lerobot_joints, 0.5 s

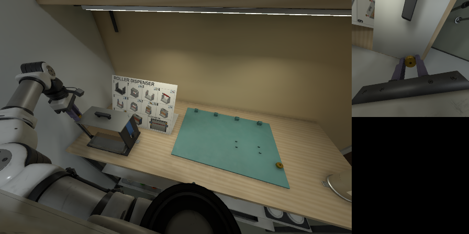R joints -94 101 89 58 81 97 92, 523 587 191, 0 0 -100, -84 -55 0, 27. Torso joints 672. Base. Head 14 46. Camera 248 19 604, 67 17 -72, 24 -97 0
{"j1.pos": -94.0, "j2.pos": 101.4, "j3.pos": 88.5, "j4.pos": 58.3, "j5.pos": 80.9, "j6.pos": 97.1, "j7.pos": 91.9, "grip.pos": 24, "t1.pos": 671.8, "forward.pos": 0.0, "left.pos": 0.0, "turn_left.pos": 0.0, "pan.pos": 13.9, "tilt.pos": 46.1}

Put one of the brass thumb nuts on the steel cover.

{"j1.pos": -93.7, "j2.pos": 100.2, "j3.pos": 86.8, "j4.pos": 57.8, "j5.pos": 82.8, "j6.pos": 98.3, "j7.pos": 153.4, "grip.pos": 0, "t1.pos": 671.7, "forward.pos": -0.2, "left.pos": 0.1, "turn_left.pos": 0.0, "pan.pos": 13.9, "tilt.pos": 46.1}
